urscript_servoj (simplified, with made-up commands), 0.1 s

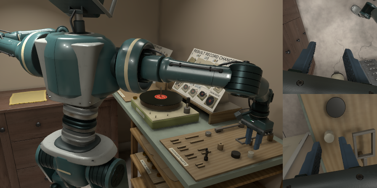R joints 75 99 -100 88 -86 66 -149, 287 -614 71, 0 0 -100, 68 73 1, 33. L joints 128 85 -116 132 -79 97 -20, 309 329 252, 0 0 -100, -92 -39 0, 50. Torso joints 493. Base. Camera -644 -537 583, 86 38 -35, 41 -91 1
right: servoj([1.3170, 1.7246, -1.7450, 1.5338, -1.5078, 1.1443, -2.5963])
right: rq_move(179)
left: servoj([2.2375, 1.4770, -2.0208, 2.3064, -1.3845, 1.6847, -0.3448])
left: rq_move(138)
set_torso([0.493])
set_base([0.000, 0.000, 0.0000])

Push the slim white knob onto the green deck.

right: servoj([1.3077, 1.7145, -1.7539, 1.5214, -1.5083, 1.1275, -2.5973])
left: servoj([2.2374, 1.4760, -2.0210, 2.3063, -1.3844, 1.6846, -0.3441])
set_base([0.000, 0.000, 0.0004])
